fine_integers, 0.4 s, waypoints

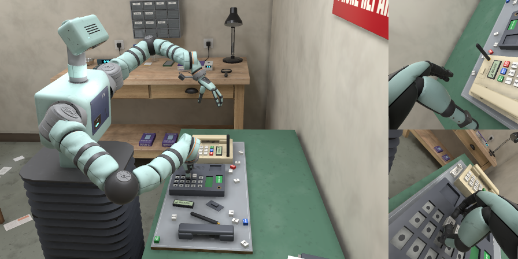R 430 -64 45, -1 0 -100, 1 100 0, 8, tips 15 24 91, 15 52 92, 6 38 52. L 492 253 216, 0 0 -100, -91 42 0, 81, tips 13 10 103, 18 -89 104, 3 -90 105. Base. Camera 577 -1141 756, -10 90 -43, 99 10 -3
42955,-6438,4508,-130,-31302,27,838,1500,2415,9053,1476,5227,9186,565,3800,5223,49168,25331,21579,-16902,26459,-59,8060,1270,1031,10332,1783,-8903,10426,346,-8953,10525,0,0,0

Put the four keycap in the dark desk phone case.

42942,-6471,4206,-128,-31306,26,0,1499,3416,8652,1676,4129,8686,565,3799,5323,49183,25225,21596,-16901,26459,-49,8060,1270,1031,10332,1783,-8903,10426,346,-8953,10525,1,-9,-3
